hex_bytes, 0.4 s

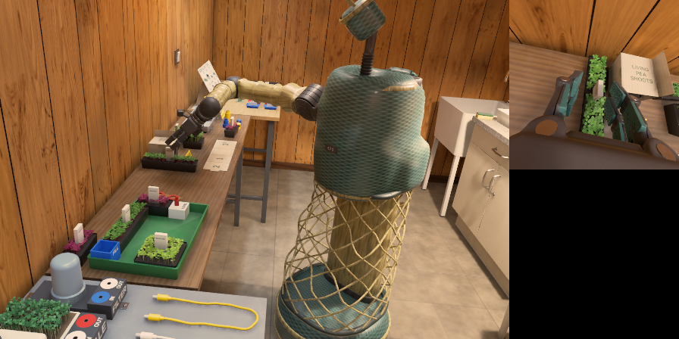R -307 618 1701, -66 73 14, 20 0 98, 50. Base. Camera 1575, 2 39 92, 100 -6 0

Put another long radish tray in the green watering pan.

82787C88388780076FB2C800800800
